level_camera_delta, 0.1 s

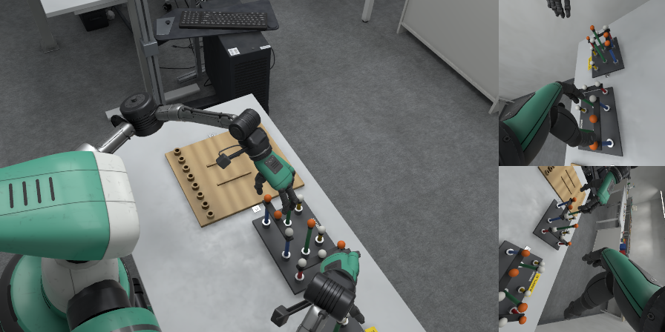R 204 882 396, 54 84 -4, -15 13 98, 96, tips 15 -12 123, 21 106 124, 4 106 125, -13 107 122, -28 104 102. L 66 990 691, 0 100 0, -78 0 63, 70, tips 15 -4 124, 24 -89 125, 6 -89 125, -10 -40 66, -22 -39 59. Base. Camera 1211, 0 78 63, 100 -1 0

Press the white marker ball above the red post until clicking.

R500500500500500500500 L469488546500497500499t500500500i500500500m500500500r500500500l500500500 B500500500
